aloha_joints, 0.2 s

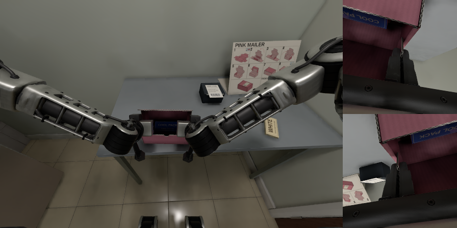R joints 94 20 -126 128 28 -86 128, 414 -75 117, 73 -2 -68, 5 100 2, 2. L joints 94 32 -127 132 21 -81 121, 418 116 118, 74 -1 -68, -1 100 -2, 2. Torso joints 461. Base. Head 0 49. Camera 119 0 512, 66 0 -75, 0 -100 0
[1.635, 0.556, -2.217, 2.306, 0.364, -1.417, 2.113, 0.02, 1.645, 0.351, -2.196, 2.234, 0.486, -1.493, 2.235, 0.02, 0.461, 0.000, 0.000, 0.000, 0.001, 0.849]

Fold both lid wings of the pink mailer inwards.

[1.628, 0.548, -2.239, 2.296, 0.336, -1.409, 2.135, 0.00, 1.633, 0.345, -2.206, 2.226, 0.465, -1.498, 2.245, 0.00, 0.466, 0.000, 0.000, 0.000, 0.001, 0.849]
